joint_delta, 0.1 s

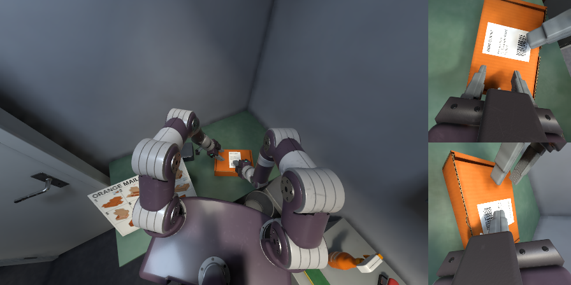R joints -12 36 58 97 -22 -62 -78, 432 -31 901, 64 48 -61, 64 12 76, 0. L joints -1 37 54 69 73 36 -145, 470 60 894, 12 -56 -82, -98 -19 -1, 53. Torso joints 802. Base. Head 12 54. Camera 13 16 1668, 57 12 -81, 20 -98 0

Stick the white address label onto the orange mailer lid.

R443519458449631584482501 L544462520543455469486540 B500500500
